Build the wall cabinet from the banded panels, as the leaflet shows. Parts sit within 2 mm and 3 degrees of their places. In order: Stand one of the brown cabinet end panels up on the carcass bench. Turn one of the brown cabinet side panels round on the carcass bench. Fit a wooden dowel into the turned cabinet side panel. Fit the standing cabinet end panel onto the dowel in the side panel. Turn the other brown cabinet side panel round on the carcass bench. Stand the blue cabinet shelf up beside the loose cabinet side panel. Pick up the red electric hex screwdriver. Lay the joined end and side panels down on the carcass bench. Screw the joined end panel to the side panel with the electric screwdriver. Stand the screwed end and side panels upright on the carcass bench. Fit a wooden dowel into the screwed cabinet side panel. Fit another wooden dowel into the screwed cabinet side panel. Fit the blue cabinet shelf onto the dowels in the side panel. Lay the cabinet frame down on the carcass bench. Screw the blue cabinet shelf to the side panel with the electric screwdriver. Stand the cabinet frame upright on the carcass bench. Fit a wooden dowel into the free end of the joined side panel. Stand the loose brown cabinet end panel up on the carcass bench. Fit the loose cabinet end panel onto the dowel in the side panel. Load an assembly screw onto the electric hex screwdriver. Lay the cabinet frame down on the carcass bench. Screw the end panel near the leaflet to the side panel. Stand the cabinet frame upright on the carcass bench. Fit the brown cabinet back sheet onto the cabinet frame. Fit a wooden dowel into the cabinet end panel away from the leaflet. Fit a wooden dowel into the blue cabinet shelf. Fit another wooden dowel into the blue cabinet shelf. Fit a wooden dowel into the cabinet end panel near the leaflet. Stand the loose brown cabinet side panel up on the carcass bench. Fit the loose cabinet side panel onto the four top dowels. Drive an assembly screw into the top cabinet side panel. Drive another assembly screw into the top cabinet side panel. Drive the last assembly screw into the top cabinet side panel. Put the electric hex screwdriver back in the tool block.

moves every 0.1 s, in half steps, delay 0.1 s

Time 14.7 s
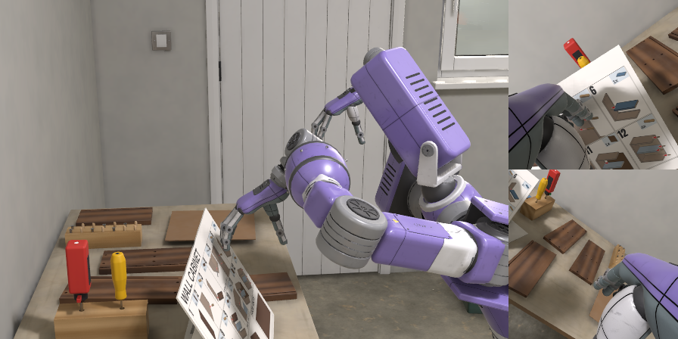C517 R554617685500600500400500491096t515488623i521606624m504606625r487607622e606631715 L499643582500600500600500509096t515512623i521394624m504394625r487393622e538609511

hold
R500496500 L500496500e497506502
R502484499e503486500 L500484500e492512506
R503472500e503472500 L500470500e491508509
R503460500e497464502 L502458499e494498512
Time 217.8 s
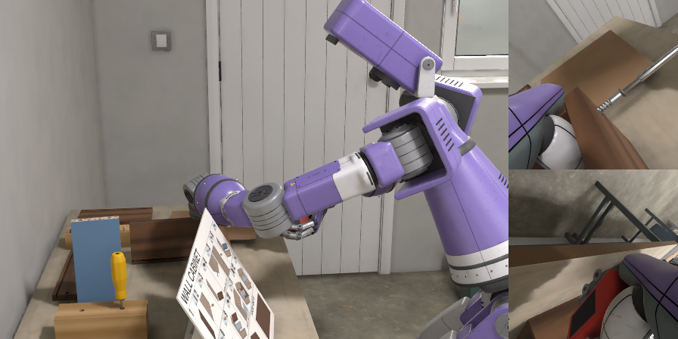C517 R519679697402505482518554418035t511521623i532567625m507574625r488563620e629650750 L467690687500600502507502400010t515468624i520443625m504443623r488445621e506633601

R478500502t510550476r500498500 L507538495
R476500502i493472489r501499500
hold
R478498500r501500500
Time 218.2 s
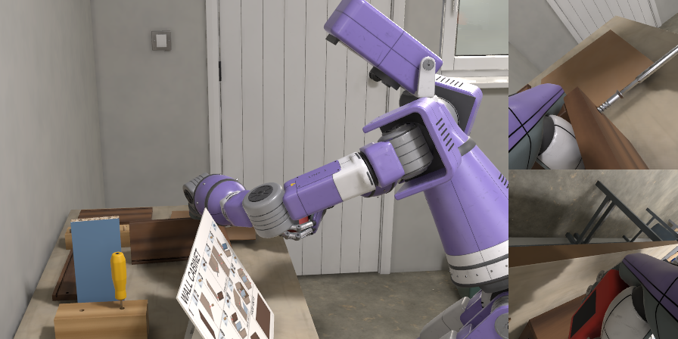C517 R518680697402506483518554418035t510522623i527569625m506575625r487563621e628650750 L467690687500600502508502400010t515468624i520443625m504443623r488445621e506634601

R476498500
Rr501498500
R476498502
R476498500
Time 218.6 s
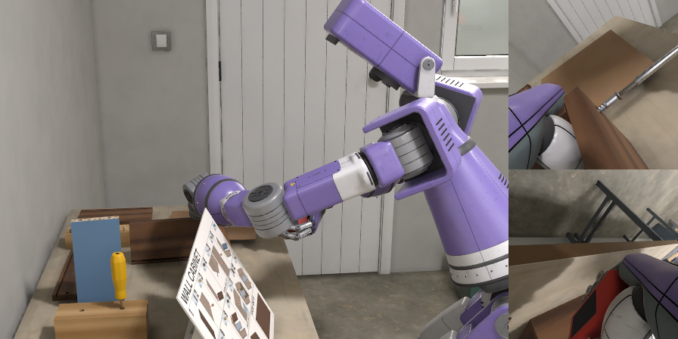C517 R517680697402506483518554418035t509522623i527568625m506575625r487563621e627650750 L467690687500600502508502400010t515468624i520443625m504443623r488445621e506634601

hold
R476498500r501499500
hold
R474500501
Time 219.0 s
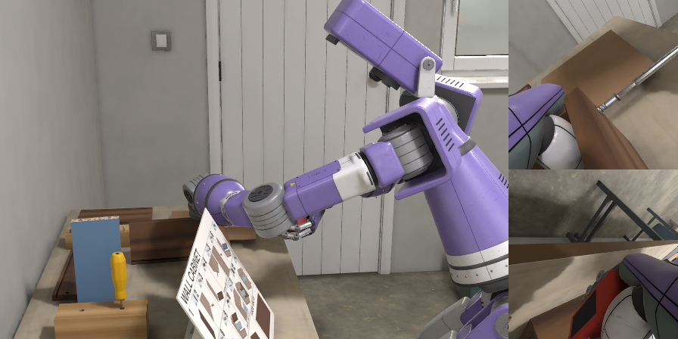C517 R517680697402506483518555418035t509522623i527568625m506575625r487564621e627650750 L467690687500600502508502400010t515468624i520443625m504443623r488445621e506633601

hold
hold
R478498500
R476498500
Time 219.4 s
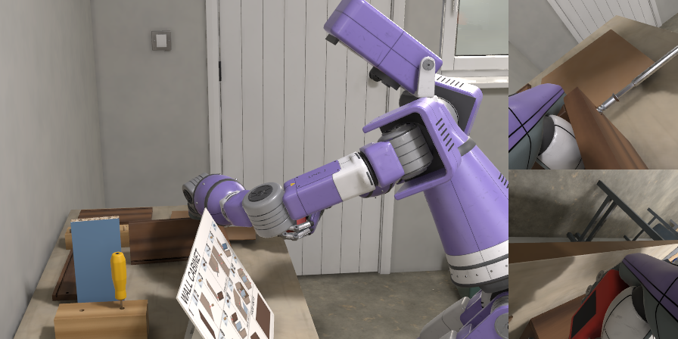C517 R516680697402506483518555418035t509522623i527568625m506575625r487564621e627651749 L467690687500600502508502400010t515468624i520443625m504443624r488445621e506633601

R476498500
hold
R476498500
R476498500
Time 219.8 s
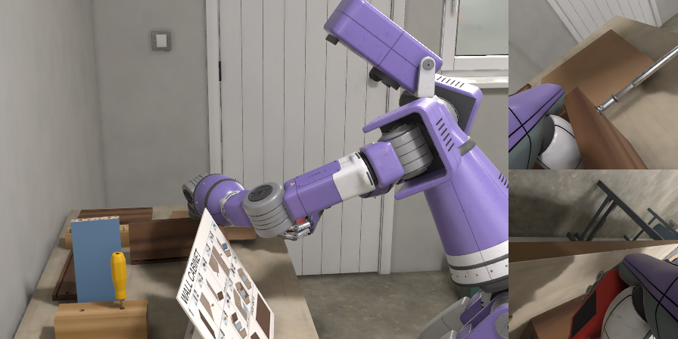C517 R516680697402506483517555418035t509522623i527568625m506575625r487564621e626651749 L467690687500600502508502400010t514468624i520442625m504443624r488445621e506633601

R474498499
hold
R476498500 L510540497
hold
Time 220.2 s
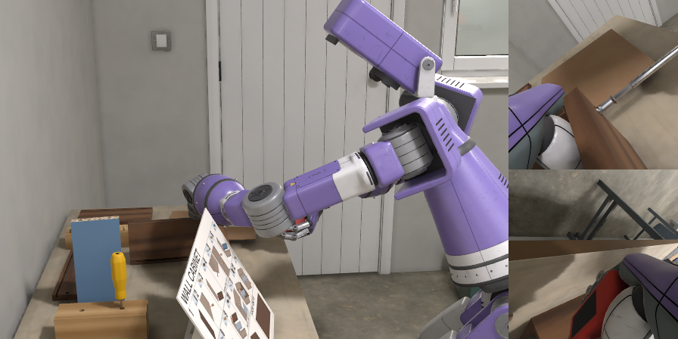C517 R515680697402506483517555418035t508522623i527568625m506575625r487564621e626651749 L466690687500600501508501400011t514468624i520443625m504443624r488445621e506633601

R480498500
R480498500 L514538497
R478498500
R478498500
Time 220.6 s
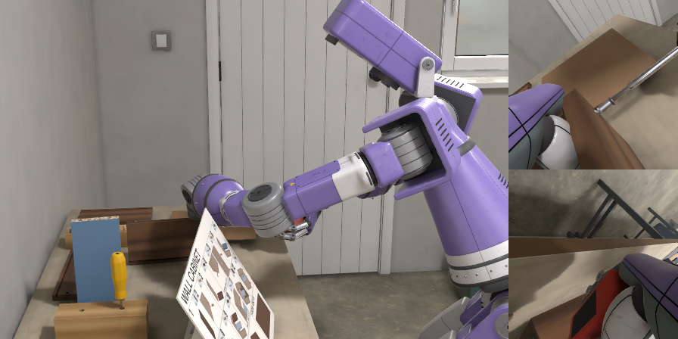C517 R514680696402506483517555418035t508522623i527568625m506575625r487564621e625652749 L466690687500600501508501400011t512469624i520443625m504443624r488445621e506633602

R478498500
hold
R480498502
R478498502
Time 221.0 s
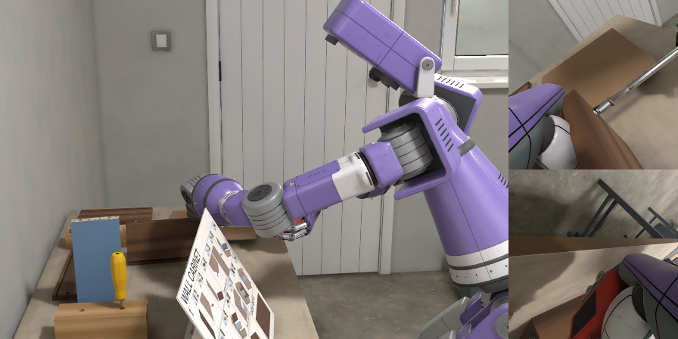C517 R514680696402506483517555418035t508522623i527568625m506575625r487564621e625652749 L466690686501600501508501400011t511469624i520443625m504443623r488445621e506633602

R476498502
hold
hold
L518540500
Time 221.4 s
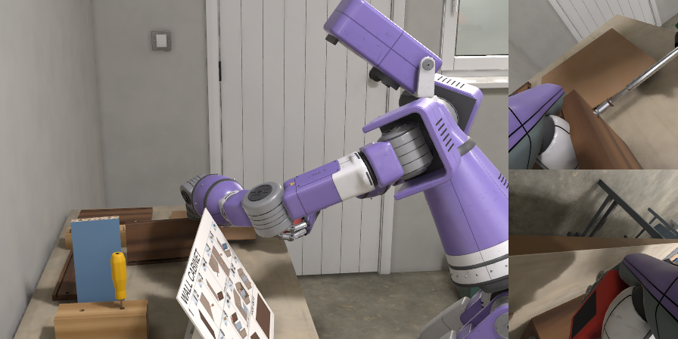C517 R514680696402506482518555418035t508522623i527568625m506575625r487564621e624652749 L466690686501600501508501400011t511469624i520443625m504443623r488445621e506633602

hold
hold
hold
hold
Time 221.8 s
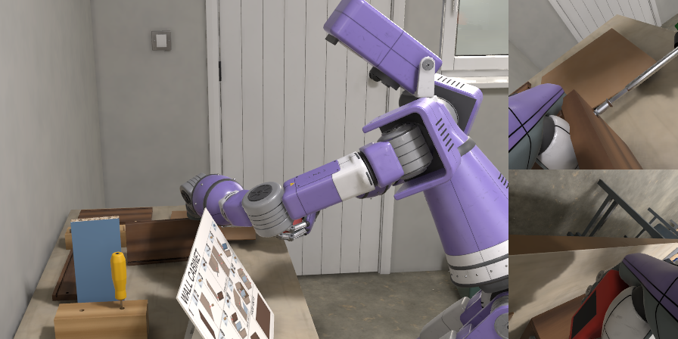C517 R514680696402506483518555418035t508522623i527568625m506575625r487564621e624652749 L466690686501600501508501400011t511469624i520443625m504443623r488445621e506633602

hold
R476498500
hold
hold
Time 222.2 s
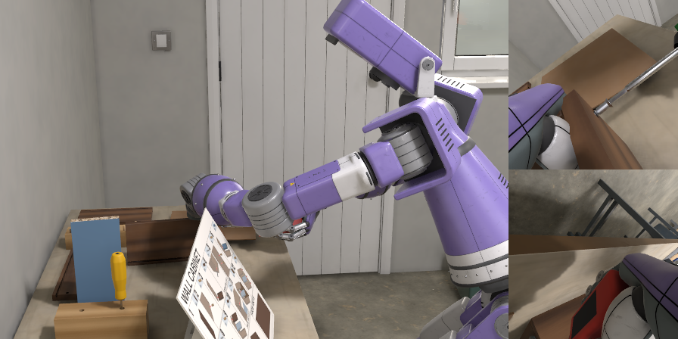C517 R513680696402506483518555418035t508522623i527568625m506575625r487564621e624652748 L466690686501600501508501400011t511469624i520443625m504443623r488445621e506633602

hold
Rr501497499
R476498500
hold
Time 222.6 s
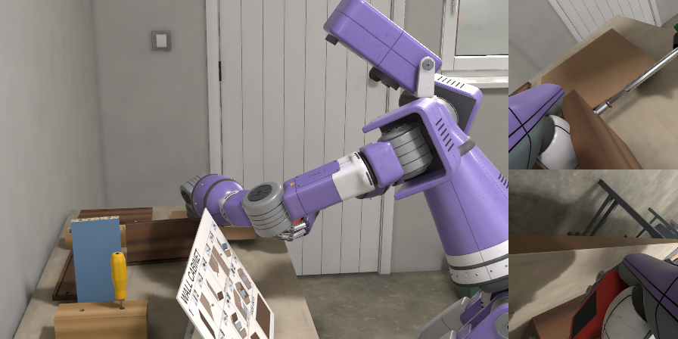C517 R513680696402506483518555418035t508522623i527568625m506575625r487564621e624652748 L466690686501600501508501400011t511469624i520443625m504443623r488445621e506633602

hold
R476498500
hold
R476498500
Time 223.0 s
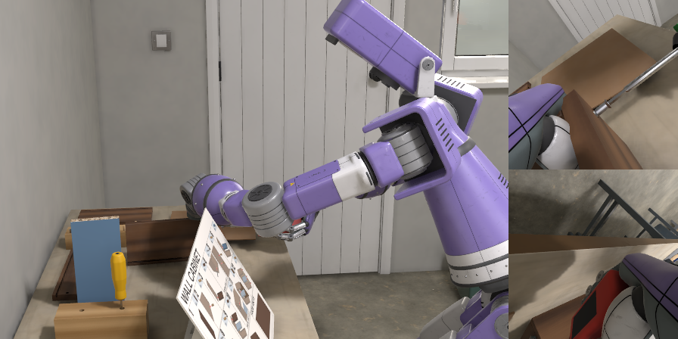C517 R513680696402506483518555419035t508522623i527568625m506575625r487564621e624652748 L466690686501600501508501400011t511469624i520443625m504443623r488445621e506633602

hold
hold
R476498500r501496499
hold
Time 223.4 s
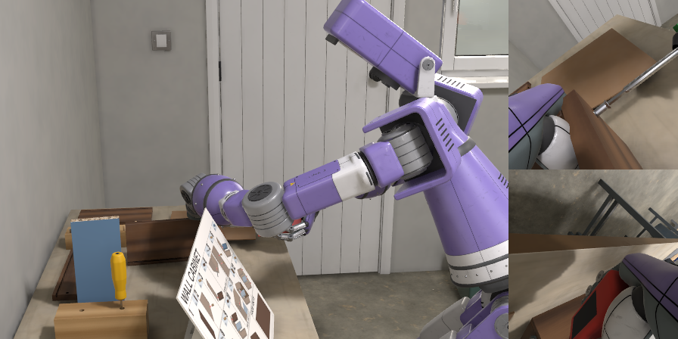C517 R513680696402506483518555418035t508522623i527568625m506575625r487564621e624652748 L466690686501600501508501400011t511469624i520443625m504443623r488445621e506633602

R476498500
hold
hold
R476498500
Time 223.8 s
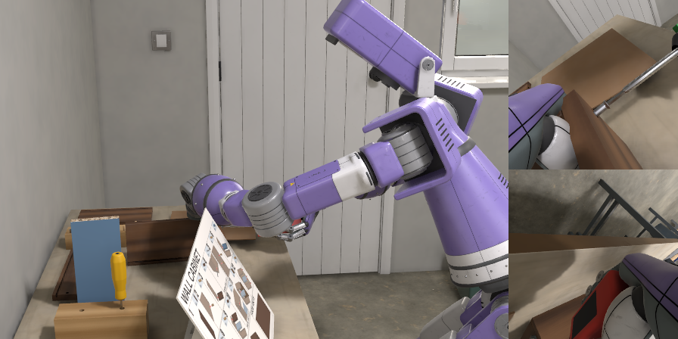C517 R513680696402506483517555418035t507522623i527568625m506575625r487564621e623652748 L466690686501600501508501400011t511469624i520443625m504443623r488445621e506633602

hold
hold
R476498500
hold
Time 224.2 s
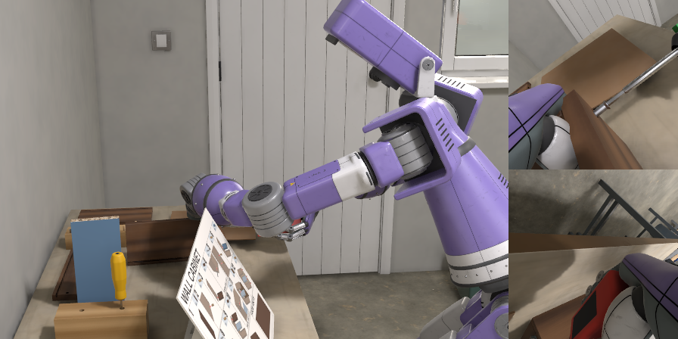C517 R513680696402506483518555419035t507522623i527568625m506575625r486564621e623652748 L466690686501600501508501400011t511469624i520443625m504443623r488445621e506633602

hold
R476496500
hold
hold
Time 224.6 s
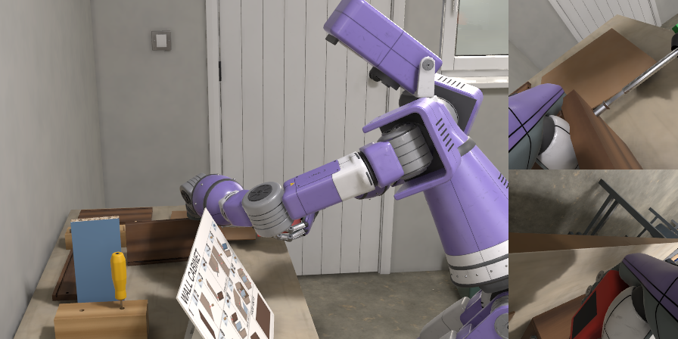C517 R513680696402506483517555418035t507522623i527568625m506575625r486564621e623653748 L466690686501600501508501400011t511469624i520443625m504443623r488445621e506633602

R474498499
hold
R476498500
hold
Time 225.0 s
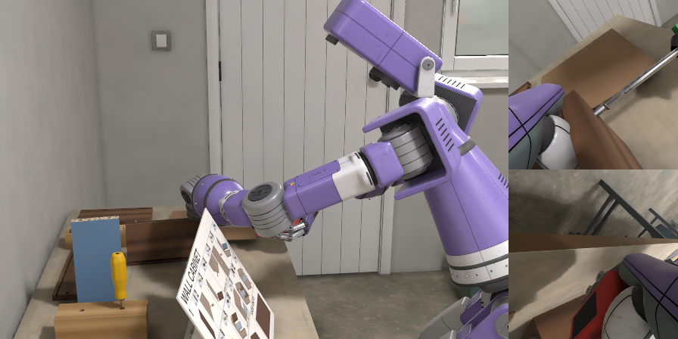C517 R512680696402506483518555419035t507522623i527568625m506575625r486564621e623653748 L466690686501600501508501400011t511469624i520443625m504443623r488445621e506633602

hold
hold
R476496498
hold
